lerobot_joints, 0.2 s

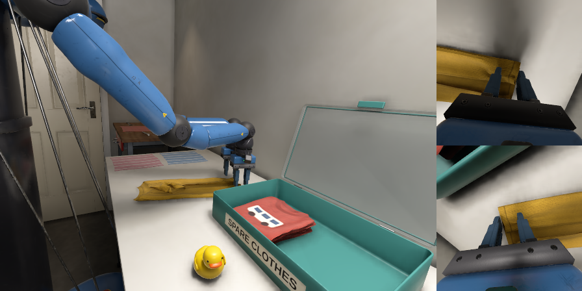R joints -17 39 54 0 -93 -64, 630 -46 828, 0 0 -100, -99 16 0, 34. L joints -13 40 52 0 -92 -86, 646 82 828, 0 0 -100, 99 -16 0, 34. Torso joints 666. Base. Camera 194 -736 1169, 41 88 -22, 91 -41 6
{"right_j1.pos": -17.2, "right_j2.pos": 38.8, "right_j3.pos": 54.5, "right_j4.pos": 0.0, "right_j5.pos": -93.2, "right_j6.pos": -63.7, "right_grip.pos": 36, "left_j1.pos": -13.3, "left_j2.pos": 40.3, "left_j3.pos": 51.5, "left_j4.pos": 0.0, "left_j5.pos": -91.9, "left_j6.pos": -85.7, "left_grip.pos": 36, "t1.pos": 666.4, "forward.pos": 0.0, "left.pos": 0.0, "turn_left.pos": 0.0}

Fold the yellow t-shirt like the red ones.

{"right_j1.pos": -17.2, "right_j2.pos": 38.4, "right_j3.pos": 53.4, "right_j4.pos": 0.0, "right_j5.pos": -91.7, "right_j6.pos": -63.8, "right_grip.pos": 36, "left_j1.pos": -13.5, "left_j2.pos": 40.5, "left_j3.pos": 49.7, "left_j4.pos": 0.0, "left_j5.pos": -90.1, "left_j6.pos": -85.5, "left_grip.pos": 36, "t1.pos": 666.4, "forward.pos": 0.0, "left.pos": 0.0, "turn_left.pos": 0.0}
